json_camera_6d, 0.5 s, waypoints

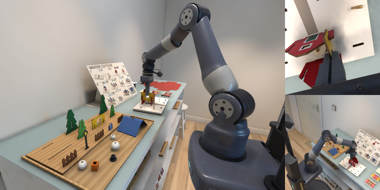R 31 -10 900, -3 95 30, -32 28 -90, 2. Base. Camera 356, 3 -95 -30
{"arm": {"position": [0.031, -0.010, 0.900], "rotation": [0.945, 0.123, -0.302, -0.325, 0.277, -0.904], "gripper": 0.002}, "base": [0.000, 0.000, 0.000]}

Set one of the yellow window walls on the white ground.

{"arm": {"position": [0.030, 0.015, 0.908], "rotation": [0.945, 0.124, -0.302, -0.325, 0.277, -0.904], "gripper": 0.000}, "base": [0.000, 0.000, 0.000]}
